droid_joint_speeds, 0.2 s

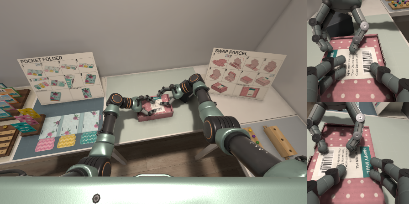R joints 39 0 41 53 -86 -21, 591 -48 884, -4 80 -60, 97 17 15, 41, tips 0 -30 146, 12 29 146, -12 28 146. L joints 13 -6 77 52 -75 -3, 539 3 883, 23 -82 -52, -97 -17 -16, 42, tips 0 30 146, 12 -29 146, -12 -28 146. Torso joints 796. Base. Head 0 56. Camera 124 0 1545, 56 0 -83, 0 -100 0

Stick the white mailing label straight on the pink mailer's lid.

[-0.08, 0.01, 0.19, 0.01, -0.05, 0.05, 0.66, 0.000, 0.000, 0.000, 0.000, 0.000, 0.000, 0.000, 0.005, 0.002, -0.05, -0.02, 0.13, -0.07, -0.02, 0.01, 0.66, 0.000, 0.000, 0.000, 0.000, 0.000, 0.000, 0.000, 0.000, 0.000, 0.001, 0.000, 0.000, 0.00, 0.00, 0.00]
